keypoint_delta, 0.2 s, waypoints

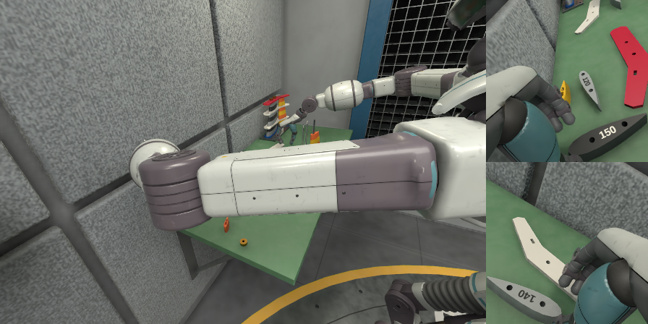R 217 550 1206, -5 99 -11, -89 0 46, 41, tips 21 28 154, 34 89 155, 9 89 155. L -253 548 776, 11 99 -3, -24 0 -97, 43, tips 22 -26 153, 33 -90 154, 9 -90 154. Base. Camera 1422, -4 49 87, 100 8 0

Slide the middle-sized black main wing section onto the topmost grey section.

R500500500504500498496500502t500500500 L509516501499500496501500505t500500500i500500500m500499500 B500500500
